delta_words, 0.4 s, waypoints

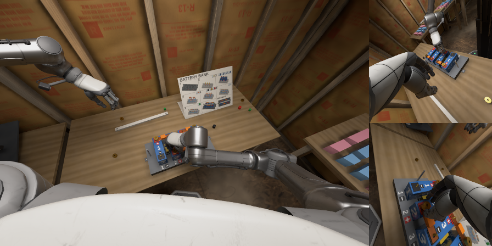R -51 619 259, 1 100 1, -89 1 47, 28, tips 15 28 134, 25 73 136, 7 72 136, -11 44 71. L -357 428 394, 1 100 0, -100 1 7, 28, tips 15 -29 134, 26 -73 136, 7 -72 135, -11 -43 71. Base. Head 5 55. Camera 761, 0 82 57, 100 0 0

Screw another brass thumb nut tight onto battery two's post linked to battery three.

R up 1 tipnear 1 ccw 50 close 1t500500500i501500500m500501500r500500500 L left 1 open 1t500500499i500500500m500499500r500500500 B500500500 E501500
